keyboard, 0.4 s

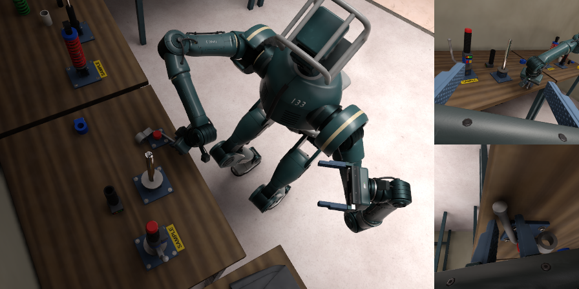R -30 1204 637, -46 84 30, -55 0 -84, 24. L 387 924 380, -99 7 13, 13 0 99, 110. Base. Camera 1227, 9 88 46, 99 -10 0

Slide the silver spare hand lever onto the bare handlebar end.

R> a2 f5 w1
